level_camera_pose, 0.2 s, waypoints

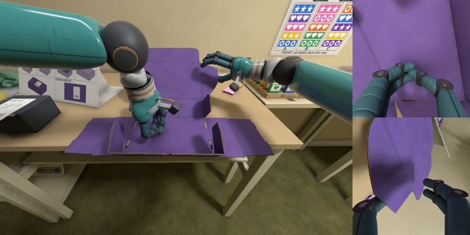R 118 152 489, -79 16 59, -44 -82 -37, 46, tips 0 -32 146, 12 31 147, -12 31 147. L -59 267 281, 9 97 23, -37 25 -89, 0, tips 0 3 141, 12 -1 143, -12 -1 143. Base. Head 0 38. Camera 1042, 0 62 79, 100 0 0
R530538372421516559456418463046t500500500i500500500m500500500 L485567320509597523463525411000t500500500i500500500m500500500 B500500500 E500500

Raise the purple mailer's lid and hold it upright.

R528533369413510548461426445045t500500501 L485570319508597522463523410000t500485491i500511495m500511494
